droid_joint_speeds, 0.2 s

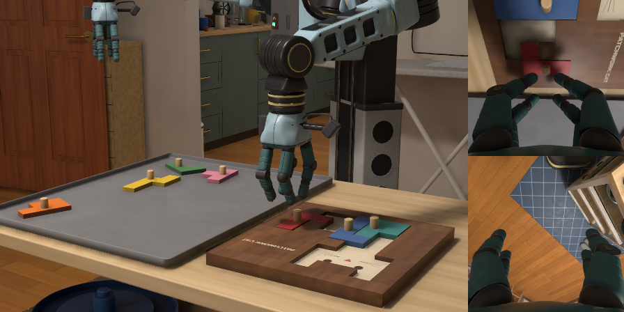R joints 99 40 -90 84 -85 97 135, 518 -213 1029, 1 -1 -100, 0 100 -1, 112, tips 19 -66 131, 19 66 131, -19 66 131, -19 -66 131. L joints 102 98 -118 82 -89 76 25, 317 603 867, -2 -1 -100, 76 65 -2, 23, tips 19 19 131, 19 -20 131, -19 -19 131, -19 19 131. Torso joints 684. Base. Camera 702 1654 1188, -26 -94 -23, -96 27 -1

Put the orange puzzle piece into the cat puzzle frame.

[-0.01, 0.00, -0.01, 0.00, -0.01, -0.01, 0.00, 0.00, 0.000, 0.000, 0.000, 0.000, 0.000, 0.000, 0.000, 0.000, 0.000, 0.000, 0.000, 0.000, 0.39, 0.06, -0.22, 0.02, -0.10, 0.15, 0.00, 0.79, 0.000, 0.000, 0.000, 0.000, 0.000, 0.000, 0.000, 0.000, 0.000, 0.000, 0.000, 0.000, 0.006, 0.000, 0.000, 0.00]
